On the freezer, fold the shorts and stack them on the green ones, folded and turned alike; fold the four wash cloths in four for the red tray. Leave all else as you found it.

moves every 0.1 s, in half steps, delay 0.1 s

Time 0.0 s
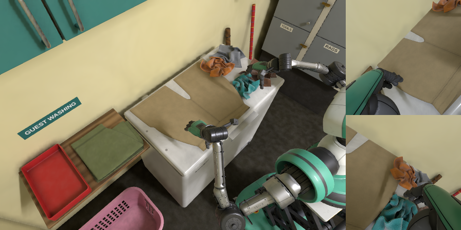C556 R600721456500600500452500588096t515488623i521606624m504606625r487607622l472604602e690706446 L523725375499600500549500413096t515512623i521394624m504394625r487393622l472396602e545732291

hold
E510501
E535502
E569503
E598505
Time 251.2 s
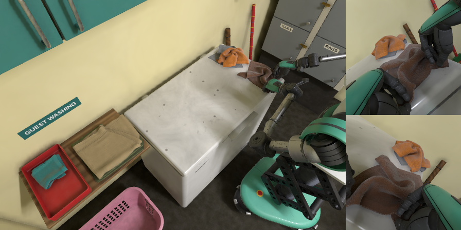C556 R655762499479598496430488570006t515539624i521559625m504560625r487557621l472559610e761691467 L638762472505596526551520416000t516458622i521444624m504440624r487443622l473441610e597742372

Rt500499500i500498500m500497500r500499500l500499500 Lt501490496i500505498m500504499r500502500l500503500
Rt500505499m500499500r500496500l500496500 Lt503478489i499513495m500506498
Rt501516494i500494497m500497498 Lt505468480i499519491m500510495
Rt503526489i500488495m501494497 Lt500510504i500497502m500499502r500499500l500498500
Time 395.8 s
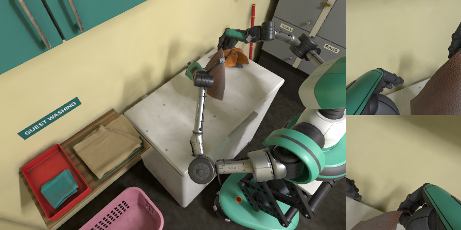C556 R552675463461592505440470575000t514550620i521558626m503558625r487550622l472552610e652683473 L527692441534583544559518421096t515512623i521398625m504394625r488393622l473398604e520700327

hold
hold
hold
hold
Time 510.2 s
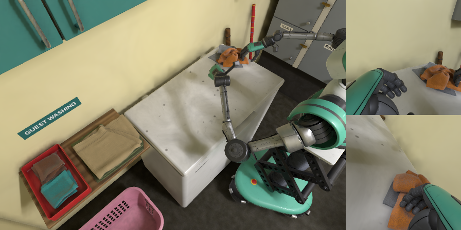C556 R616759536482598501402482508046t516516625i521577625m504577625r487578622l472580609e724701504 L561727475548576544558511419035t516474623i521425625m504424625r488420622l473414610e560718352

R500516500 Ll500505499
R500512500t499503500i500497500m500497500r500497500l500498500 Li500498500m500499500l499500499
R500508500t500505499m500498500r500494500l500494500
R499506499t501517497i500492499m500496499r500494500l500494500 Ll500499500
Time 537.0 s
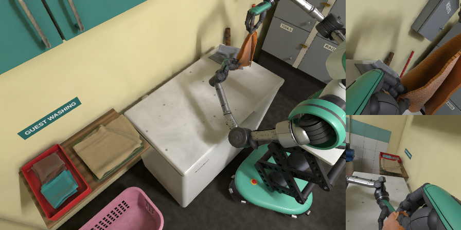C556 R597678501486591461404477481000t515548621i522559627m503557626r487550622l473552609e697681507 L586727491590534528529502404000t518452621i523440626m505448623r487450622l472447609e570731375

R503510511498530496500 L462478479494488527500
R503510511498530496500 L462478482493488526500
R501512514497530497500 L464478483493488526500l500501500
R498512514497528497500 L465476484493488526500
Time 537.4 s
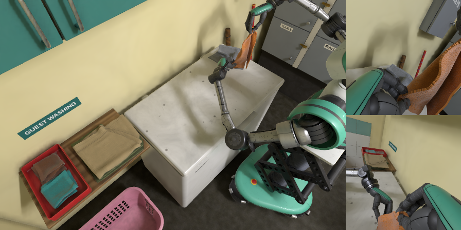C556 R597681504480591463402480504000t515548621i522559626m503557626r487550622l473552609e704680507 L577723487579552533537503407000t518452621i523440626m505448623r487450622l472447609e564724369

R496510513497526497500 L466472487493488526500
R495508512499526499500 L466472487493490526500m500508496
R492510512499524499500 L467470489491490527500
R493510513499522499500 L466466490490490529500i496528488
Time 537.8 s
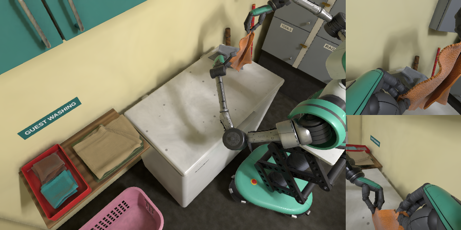C556 R596683507475590465404482522000t515548621i522559626m502557626r487550622l473552609e707680507 L569718485564568536544506410000t518452621i523440626m504448623r487450622l472448609e559717366

R492510514499522499500 L469464493488490527500
R492510514497522497500 L470464494488490527500
R491510516497522497500 L472460495490490529500t503468479i496528487
R491512516499522499500e507490498 L473458500488490527500
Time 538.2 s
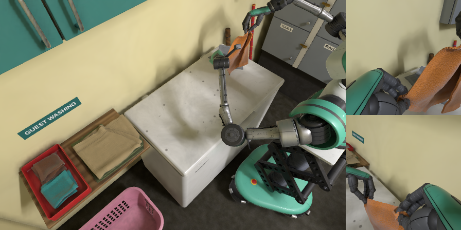C556 R594685510471590467409484538000t515548621i522559626m502557626r487550622l473552609e707680507 L562710483546582534550509414000t518452621i523440627m504449623r487450622l472448609e556709368

R491514516499524499500 L477458501487488529500
R489516517499526499500 L479456502487488529500
R488520519499526499500 L480456504487486529500r500501500
R487518520499526499500 L479452508486486527500
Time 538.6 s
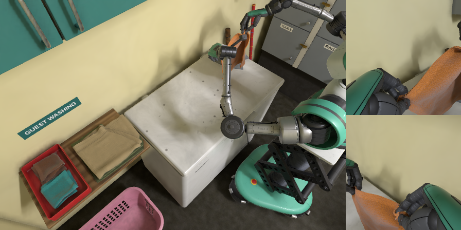C556 R591689514466590472417486554000t515548621i522559626m502558626r487550622l473552609e708678507 L556702483524593529556511418000t518452621i523440627m504449624r487450622l472448609e555700373

R485518522497528497500 L481450509486484527500
R485518519499526499500 L485452508486484527500
R492512512500516500500 L490468505491490519500
R499504504500506500500
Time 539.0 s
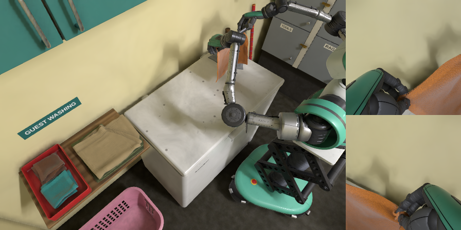C556 R588693518463590476427487567000t514548621i522559626m502558626r487550622l473552609e706678507 L552692485505598522562514422000t518452621i523440627m504449624r487451622l472448609e556691381

hold
L501500499
hold
hold
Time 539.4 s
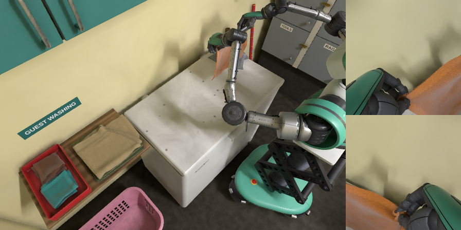C556 R588693519462590476427487568000t514548621i522559626m502558626r487550622l473552609e706678507 L552692485505598521562514422000t518452621i523440627m504449624r487451622l472448609e556691381

hold
hold
R501500501
hold
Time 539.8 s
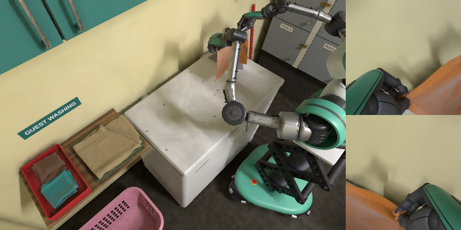C556 R588693519463590477427487568000t514548621i522559626m502558626r487550622l473552609e706678507 L552692485505598521561514422000t518452621i523440627m504449624r487451622l472448609e556691381

hold
hold
hold
hold
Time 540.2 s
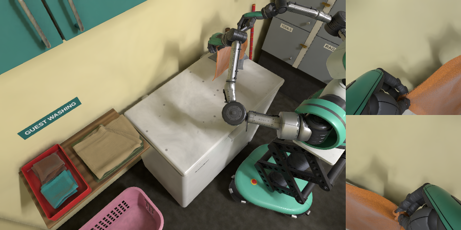C556 R589693519462590476427487568000t514548621i522559626m502558626r487550622l473552609e706678507 L552693485505598521561514422000t518452621i523440627m504449624r487451622l472448609e556691381

hold
hold
B500506499
B500517497
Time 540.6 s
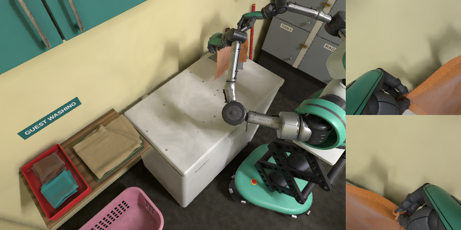C556 R589693519462590476427487568000t514548621i522559626m502558626r487550622l473552609e705678507 L552692485504598521561514422000t518452621i523440627m504449624r487451622l472448609e555691381

B499530495
L490500491 B499541494
B499550494
B499554493
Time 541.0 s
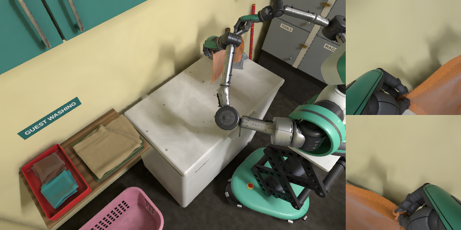C556 R581693511462590477428487569000t514548621i522559626m502558626r487550622l473552609e699678499 L543692477505598521560514421000t518452621i523440627m504449624r487451622l472448609e547691375

B499554492
B499550492
B499544493
B499535495
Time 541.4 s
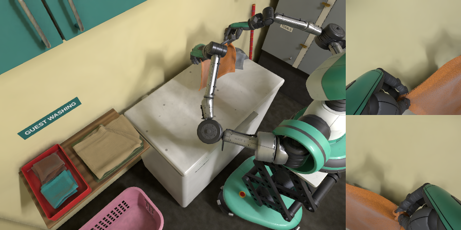C556 R565693495462590478430487570000t514548621i522559626m502558626r487550622l473552609e682678479 L527693463506598521558514420000t518452621i523440627m504449624r487451622l472448609e527691359

B499523497
B500510498
hold
R509500508
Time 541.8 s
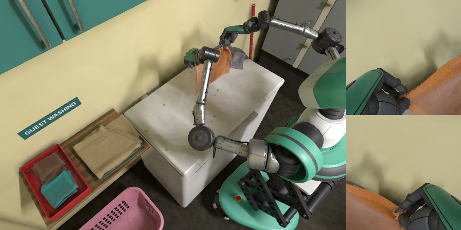C556 R561693491462590479431487571000t514548621i522559626m502558626r487550622l473552609e678678475 L523692459506597522558514420000t518452621i523440627m504449624r487451622l472448609e522691356

hold
hold
hold
hold
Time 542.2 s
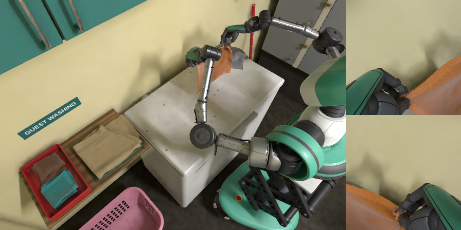C556 R562693492461590478431487571000t514548621i522559626m502558626r487550622l473552609e678678475 L523693460506598521558514420000t518452621i523440627m504449624r487451622l472448609e523691356

hold
hold
hold
hold
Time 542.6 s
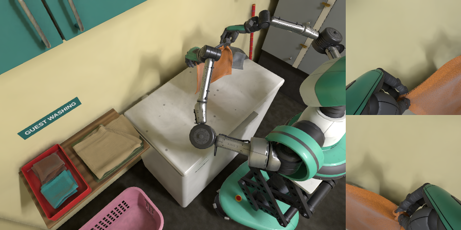C556 R562693492461590478431487571000t514548621i522559626m502558626r487550622l473552609e678678475 L524693460506598521558514420000t518452621i523440627m504449624r487451622l472448609e523691356

hold
hold
hold
hold
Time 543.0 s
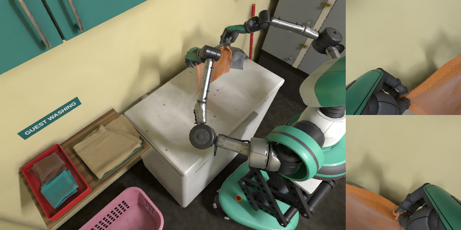C556 R562693492461590478431487571000t514548621i522559626m502558626r487550622l473552609e678678475 L523693460506598521558514420000t518452621i523440627m504449624r487451622l472448609e523691356

hold
hold
hold
hold
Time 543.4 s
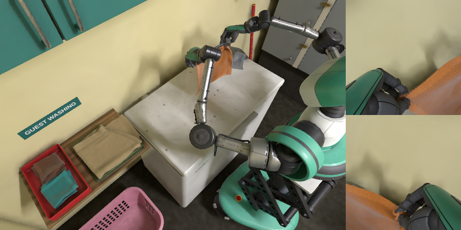C556 R562693492461590478431487571000t514548621i522559626m502558626r487550622l473552609e678678475 L523693460506598521558514420000t518452621i523440627m504449624r487451622l472448609e523691356

hold
hold
hold
hold
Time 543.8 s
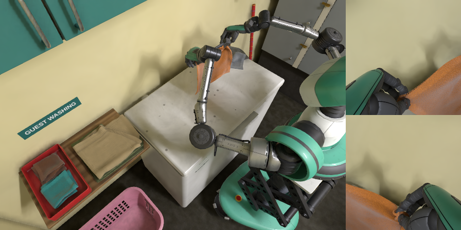C556 R562693492461590478431487571000t514548621i522559626m502558626r487550622l473552609e678678475 L523693460506598521558514420000t518452621i523440627m504449624r487451622l472448609e523691356

hold
hold
hold
hold
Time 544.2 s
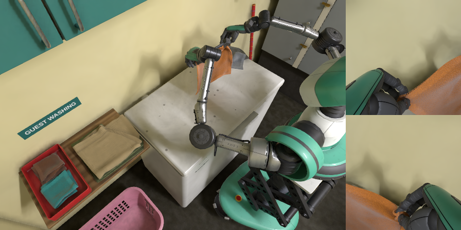C556 R562693492461590478431487571000t514548621i522559626m502558626r487550622l473552609e678678475 L523693460506598521558514420000t518452621i523440627m504449624r487451622l472448609e523691356

hold
hold
hold
hold
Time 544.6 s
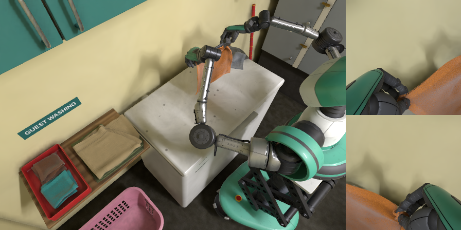C556 R562693492461590478431487571000t514548621i522559626m502558626r487550622l473552609e678678475 L523693460506598521558514420000t518452621i523440627m504449624r487451622l472448609e523691356

hold
hold
hold
hold
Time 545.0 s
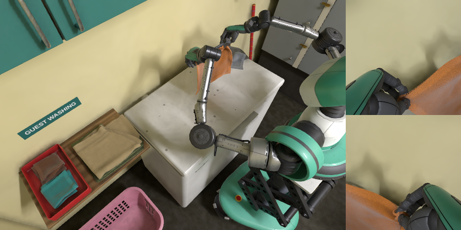C556 R562693492461590478431487571000t514548621i522559626m502558626r487550622l473552609e678678475 L523693460506598521558514420000t518452621i523440627m504449624r487451622l472448609e523691356

hold
hold
R479504503503502497500 L474500499499500502500
R460508508504504495500 L450502500497498503500
R454512508505504497500 L445504501
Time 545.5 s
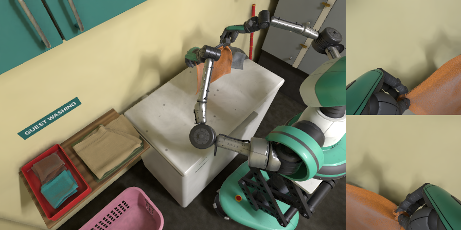C556 R559693492462590479431488571000t514548621i522559626m502558626r487550622l473552609e674678475 L520692460505598521558514420000t518452621i523440627m504449624r487451622l472448609e522690356

R462516508505504497500 L453506500499498502500
R476520504 L467506499
R487524503 L480508496
R499528502 L492518494499500502500
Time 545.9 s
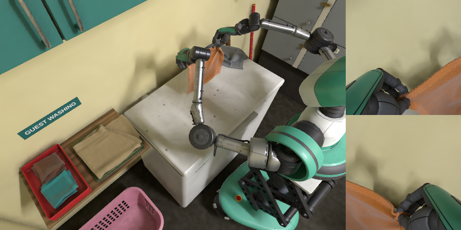C556 R551697494464591482432487572000t514548621i522559626m502558626r487550622l473552609e668679474 L511694460504598520558514420000t518452621i523440627m504449624r487451622l472448609e522691355

R506534500501502498500 L499528492
R509538495 L505536488
R513540490 L507540485
R515536489 L511536483
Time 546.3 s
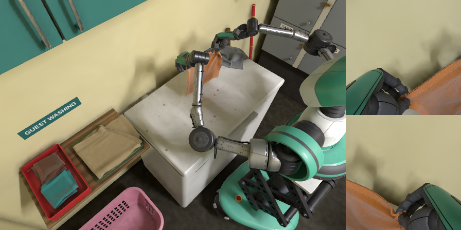C556 R552705492464592483432487573000t514548621i522559626m502558626r487550622l473552609e670682475 L512701459504598519558513420000t518452621i523440627m504449624r487451622l472448609e522695352

R517532489501500498500e520506501 L513532482
R518530484e520504501 L515528479498500499500
R520526483498498499500e523506501 L516528474
R522528480497498497500 L520528470497500497500
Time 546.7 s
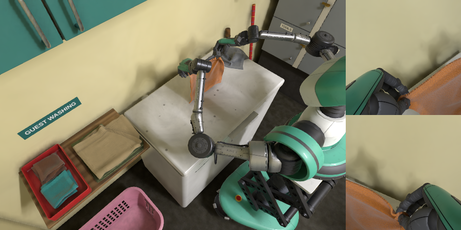C556 R555711489464592483432487572000t514548621i522559626m502558626r487550622l473552609e674684475 L515708455504598519558513420000t518452621i523440627m504449624r487451622l472448609e521698347

R524524481498500496500 L520524470
R524524478498500496500 L523524470496500499500
R524524478 L523524470496500499500
R525524479497500497500 L523526470497500497500
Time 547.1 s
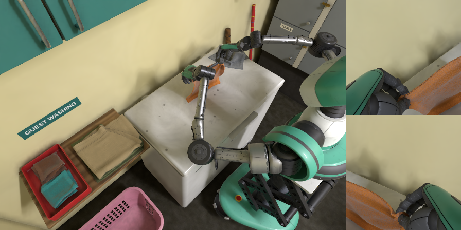C556 R559717484466592481431490572000t514548621i522559626m502558626r487550622l473552609e678685475 L520713449505598517558511419000t518452621i523440627m504449624r487451622l472448609e520701342

R524524478498498496500 L520524470497500497500e496502471
R522524480 L519526471
R522526480500500497500 L519524474497500497500
R523526482497500497500 L519526474
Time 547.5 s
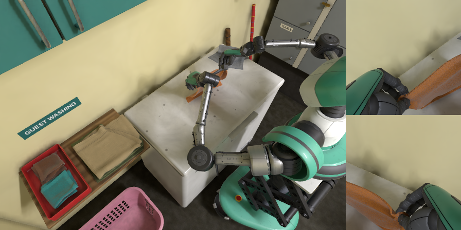C556 R563722479468592479430491571000t514548621i522559626m502558626r487550622l473552609e682687475 L524719444506599515558509419000t518452621i523440627m504449624r487451622l472448609e520702336

R523526482 L519526474
R522524480 L518526473497500500500
R522524480500500497500 L518526473
R521524481 L518526473498500499500
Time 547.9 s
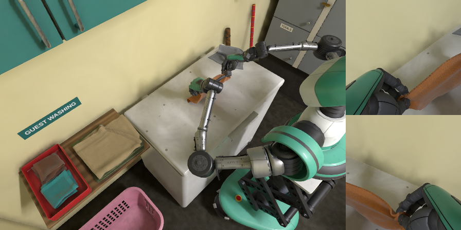C556 R567726475468592478430493571000t514548621i522559626m502558626r487550622l473552609e685689475 L528724439507599514558507419000t518452621i523440627m504449624r487451622l472448609e520703332

R521524481 L519526474
R521524481498500499500e518500497 L519524474498500499500
R521524481 L519524474
R523524482 L519524474
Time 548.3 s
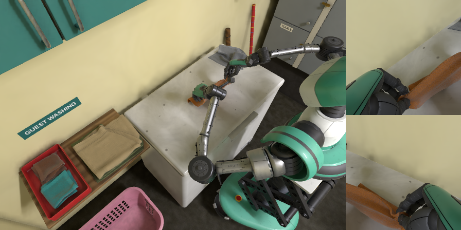C556 R571732470469592477430494571000t514548621i522559626m502558626r487550622l473552609e689690474 L533730434508599513558506419000t518452621i523440627m504449624r487451622l472448609e521705326

R521522481 L516524474497498500500
R515514489 L509514484
L504506493498500499500
hold
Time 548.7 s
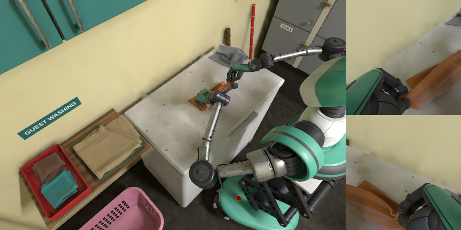C556 R574736466469592477430494571000t514548621i522559626m502558626r487550622l473552609e691691473 L536734430508599513558506419000t518452621i523440627m504449624r487451622l472448609e521706324

hold
hold
hold
R502500504 L497498500
R498504512501500496500 L488502511
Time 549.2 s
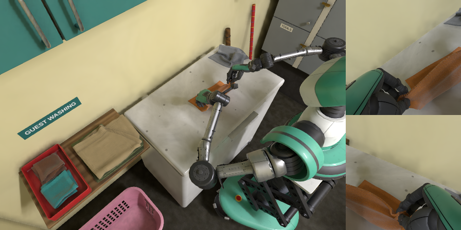C556 R574736466469592477430494571000t514548621i522559626m502558626r487550622l473552609e691691473 L536735430509599512558505419000t518452621i523440627m504449624r487451622l472448609e521706324

R495508519 L478504523
R491510524503502497500 L473508529
R491512524504502495500 L473510529
R491512524504502495500 L474510528
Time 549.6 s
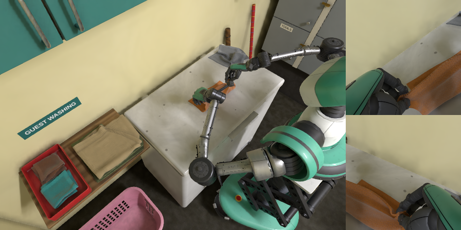C556 R572738470472593478430495571000t514548621i522559626m502558626r487550622l473552609e688692474 L531736436509599512558505419000t518452621i524440627m504449624r487451622l472448609e521707328

R492514525504502495500 L474512528
R492516525504502495500 L475516526
R491520526i497472487 L477518525
R491522526504504495500 L477520525500498503500e500502518
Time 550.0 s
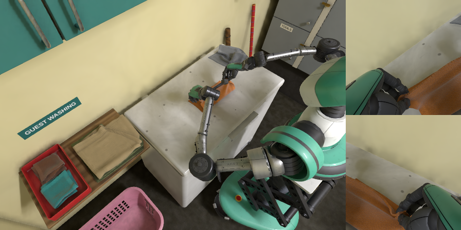C556 R569741475474594480430496571000t514548621i522559627m502558627r487550622l473552609e684693474 L527740442509599512558505418000t518452621i524440627m504449624r487451622l472448609e522709333

R489524525 L477522525
R489526525505502497500m502484492 L477524525
R492528525507502495500e482500500 L478526523
R492528525505502494500 L479528522
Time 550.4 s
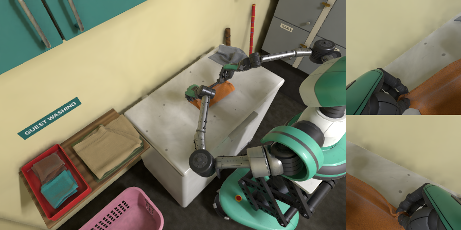C556 R566747479476595483431495572000t514548621i522559627m501558627r487550622l473552609e680694474 L523745448509599512558505419000t518452621i524440627m504449624r487451622l472448609e523711338

R494526523504502495500r500499500 L480528520
R495528522504502495500 L482530519
R495526522504502495500 L480528520
R495526522504504495500 L482528519
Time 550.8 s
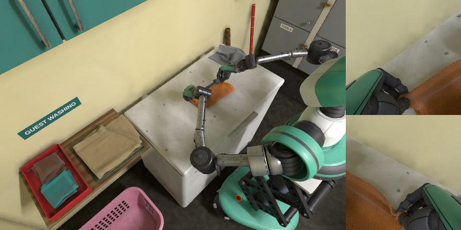C556 R563752483478596485431496572000t514548621i522559627m501557627r487549622l473552609e676696474 L520751453509599512558505419000t518452621i524440627m504449624r487451622l472448609e524713342

R496526520505504494500 L482530516
R496526517l500499500 L483530514
R499524517505502497500 L484528513
R501516514 L489518507
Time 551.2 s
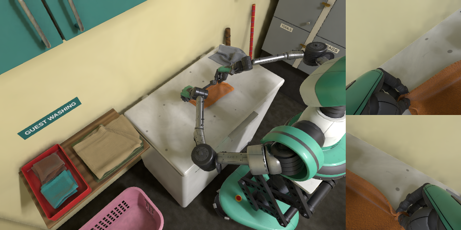C556 R561757486480597487432495573000t514548621i522559627m501557627r487549622l473551609e672698474 L517758457509599512558505419000t518452621i524440627m504449624r487451622l472448609e526715345

R504506508503502497500 L493506502
R506502505
hold
hold
Rt505523488i497478491m503488494r500502500l499502500 Lt501477487i496522490m500505497r500498500l500499500
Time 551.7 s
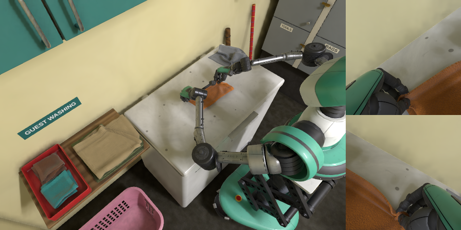C556 R561758487481597488432495573000t514548621i522559627m501557627r487549622l473551609e672698474 L517759457508599512558505419000t518452621i524440627m504449624r487451622l472448609e526715346

Rt502504498i498489496m503495497r500506500l500505500 Lt498496498i497511496m500499500r500494500l500495500
R506502505500502500500t502488503i501499498m502501498r501508500l500510500 Lt497512503i499502499m500493502r500492500l500493500
R508502506t502488503i503496498m502499498r500507500l500506500 Lt497513504i501503499r500493500l500494500
R508500506t500482503i500501498m502504498r500509500l500507500 Lt496518503i500500498m500490501r500492500l500493500
